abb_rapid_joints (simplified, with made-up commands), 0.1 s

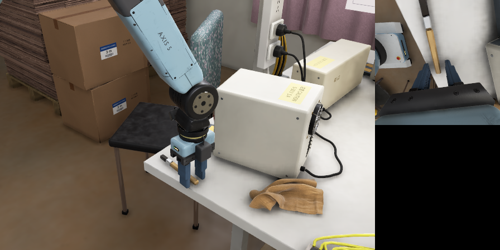R joints -17 38 -10 114 14 29 78, 738 87 774, 0 0 -100, 99 14 0, 38. Camera 381 -464 1335, 45 72 -53, 85 -53 0
MoveAbsJ [-16.8,38.0,-10.4,114.3,13.9,28.9,78.1], v10, fine, tool0;
g_MoveTo 38.3;

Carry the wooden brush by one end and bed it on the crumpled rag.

MoveAbsJ [-16.9,38.0,-10.5,114.3,14.0,29.0,78.3], v10, fine, tool0;
g_MoveTo 0.3;
